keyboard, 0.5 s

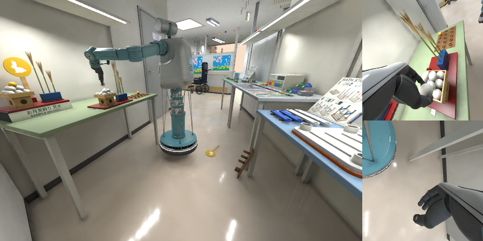R -88 481 1800, 55 72 42, -82 57 9, 24, tips 15 27 124, 21 66 125, 4 66 126. L -615 93 1059, 0 100 0, 45 0 -89, 19, tips 15 -24 124, 15 -70 126, 7 -45 63. Base. Camera 1036, -1 37 93, 100 1 0

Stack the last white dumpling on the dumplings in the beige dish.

L> x15 B -2 -10 -2.8
